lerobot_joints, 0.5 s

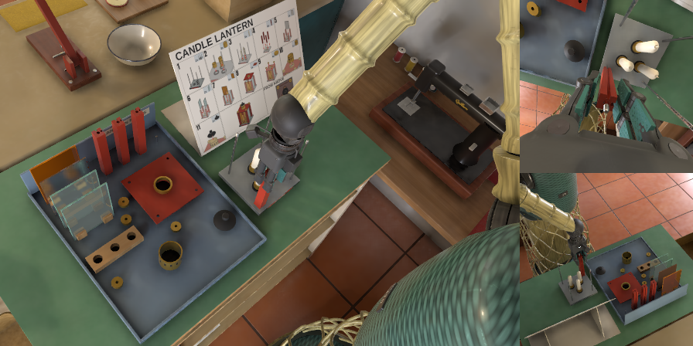R joints 141 24 26 133 -67 -37 79, 535 -142 162, 0 0 -100, -15 -99 0, 33. Torso joints 724. Base. Camera 356 394 1056, 19 -50 -85, -79 -59 17
{"j1.pos": 141.0, "j2.pos": 23.6, "j3.pos": 26.4, "j4.pos": 132.5, "j5.pos": -67.2, "j6.pos": -37.2, "j7.pos": 78.9, "grip.pos": 29, "t1.pos": 724.2, "forward.pos": 0.0, "left.pos": 0.0, "turn_left.pos": 0.0}

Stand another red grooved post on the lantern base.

{"j1.pos": 145.1, "j2.pos": 27.4, "j3.pos": 30.5, "j4.pos": 130.9, "j5.pos": -60.2, "j6.pos": -45.1, "j7.pos": 70.5, "grip.pos": 29, "t1.pos": 724.9, "forward.pos": -0.1, "left.pos": 0.0, "turn_left.pos": 0.0}
